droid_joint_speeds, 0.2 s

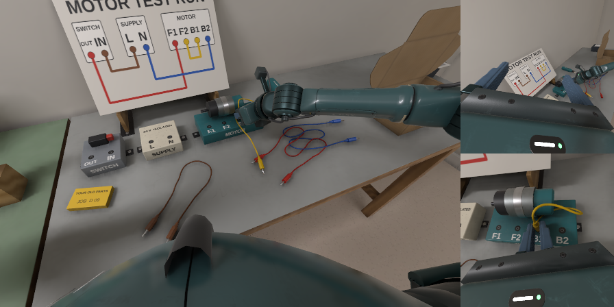R joints 84 44 -100 102 -137 39 55, 593 -117 67, 68 35 -64, 46 -89 1, 11. L joints 53 52 22 139 -97 88 2, 352 256 460, 87 -49 -7, -47 -77 -43, 110. Torso joints 371. Base. Head -9 49. Camera 105 -12 446, 65 -10 -75, -15 -99 0

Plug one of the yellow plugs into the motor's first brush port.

[0.00, -0.04, -0.08, -0.06, -0.02, -0.05, 0.04, 1.00, 0.02, 0.01, -0.03, -0.01, 0.00, -0.01, 0.01, 0.00, -0.003, 0.000, 0.000, 0.00, 0.00, 0.00]
